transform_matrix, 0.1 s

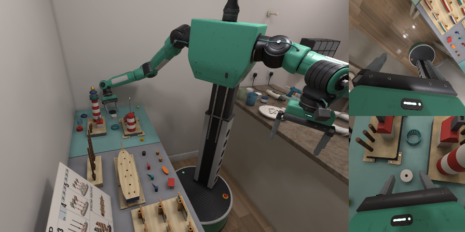R 247 -714 57, 19 53 -83, 95 -32 1, 69. L 444 419 452, 0 0 -100, 0 -100 0, 110. Base. Camera 1039 357 782, -73 -47 -50, -57 82 7
right matrix: 0.263 0.947 0.186 0.247 0.787 -0.323 0.526 -0.714 0.558 0.008 -0.830 0.057; gripper: 0.069
left matrix: 1.000 0.000 -0.003 0.444 0.000 -1.000 -0.001 0.419 -0.003 0.001 -1.000 0.452; gripper: 0.110
base: 0.000 0.000 0.000

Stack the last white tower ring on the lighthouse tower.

right matrix: 0.265 0.947 0.181 0.248 0.795 -0.321 0.516 -0.712 0.546 0.007 -0.838 0.046
left matrix: 1.000 0.000 -0.002 0.443 0.000 -1.000 -0.002 0.420 -0.002 0.002 -1.000 0.451
